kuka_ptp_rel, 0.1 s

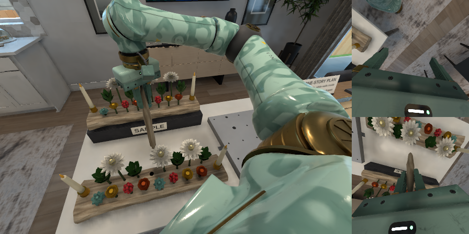R joints 105 48 -83 111 147 -127 110, 420 -214 341, 0 0 -100, 1 100 0, 20. L joints 136 90 -117 122 144 -128 79, 326 424 309, 0 0 -100, 0 100 0, 110. Torso joints 397. Base. Head -43 44. Camera 107 -56 604, 52 -49 -70, -68 -73 0

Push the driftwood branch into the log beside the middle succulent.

R: PTP_REL {A1 0.60, A2 -1.89, A3 -0.26, A4 2.03, A5 0.10, A6 1.39, A7 3.08}
R: GRIP(15.9)
L: PTP_REL {A1 -0.05, A2 -0.02, A3 -0.05, A4 0.02, A5 -0.11, A6 0.12, A7 -0.05}
